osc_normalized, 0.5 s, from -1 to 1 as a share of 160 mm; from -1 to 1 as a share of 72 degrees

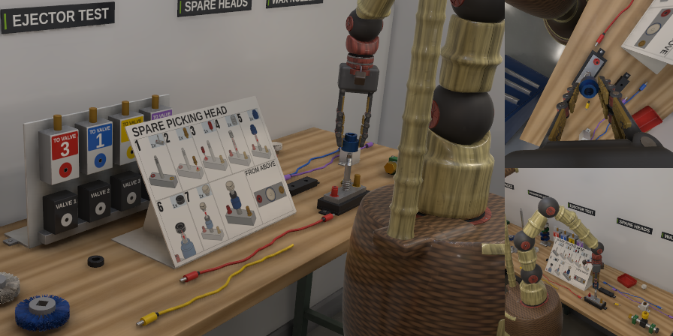R 428 -126 179, 0 1 -100, 64 76 1, 40. Base. Camera -799 1128 692, 75 -58 -33, -60 -80 6

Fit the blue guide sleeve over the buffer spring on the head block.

[0.003, -0.017, -0.051, 0.000, 0.000, -0.002, 0.46, 0.000, 0.000, 0.000]
